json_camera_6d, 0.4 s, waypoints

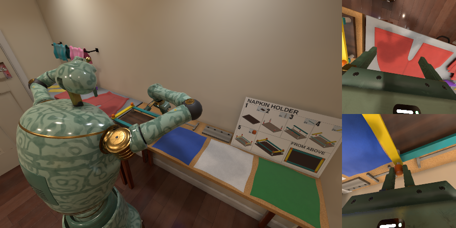R -38 0 1021, 23 62 75, -75 -38 54, 21. L -573 -147 1090, 0 82 57, -88 -26 38, 110. Base. Camera 687, 0 -82 -57
{"right": {"position": [-0.038, 0.000, 1.021], "rotation": [-0.620, 0.687, -0.378, -0.751, -0.381, 0.540], "gripper": 0.021}, "left": {"position": [-0.573, -0.147, 1.090], "rotation": [-0.466, 0.504, -0.728, -0.885, -0.262, 0.385], "gripper": 0.110}, "base": [0.000, 0.000, 0.000]}

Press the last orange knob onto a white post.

{"right": {"position": [-0.038, 0.010, 1.028], "rotation": [-0.620, 0.688, -0.377, -0.751, -0.381, 0.540], "gripper": 0.000}, "left": {"position": [-0.573, -0.147, 1.090], "rotation": [-0.466, 0.504, -0.727, -0.885, -0.262, 0.385], "gripper": 0.110}, "base": [0.000, 0.000, 0.000]}
